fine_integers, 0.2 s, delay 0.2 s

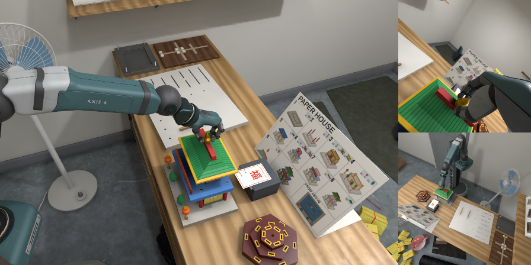R 270 -614 271, 4 -5 -100, 27 -96 5, 18, tips 16 29 125, 24 61 126, 7 62 125. Base. Camera -341 -527 928, 69 -7 -72, -9 -100 1
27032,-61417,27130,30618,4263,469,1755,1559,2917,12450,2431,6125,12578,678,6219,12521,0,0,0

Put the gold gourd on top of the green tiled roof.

27034,-61421,27160,30614,4256,460,2837,1537,2297,12482,2456,6905,12608,681,6896,12547,-3,0,0
